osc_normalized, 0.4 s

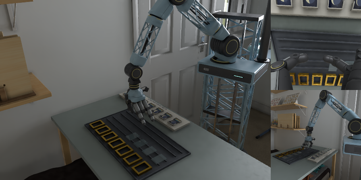R 629 -272 80, 0 2 -100, 27 96 2, 42, tips 0 -34 158, 30 124 157, 0 32 160, -30 123 159. Base. Camera 1634 594 882, -68 -59 -43, -64 77 -3

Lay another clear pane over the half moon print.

[0.536, 0.314, -0.074, -0.025, 0.004, -0.011, 0.44, 0.000, 0.000, 0.000, 0.000, 0.000, 0.000, 0.000, 0.000, 0.000, 0.000, 0.000, 0.000, 0.000, 0.000, 0.000]
